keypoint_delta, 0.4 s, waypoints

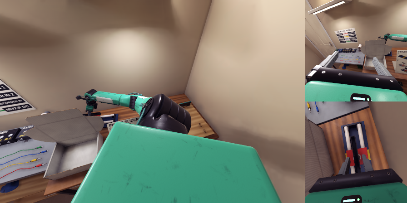R -535 691 553, -41 91 -7, -17 0 99, 38. L -458 202 -182, -57 27 78, 80 39 45, 110. Base. Head -78 45. Camera 851, 0 71 71, 100 0 0

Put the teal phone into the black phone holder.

R624460533509503501507503500 L501500500500499501500499501
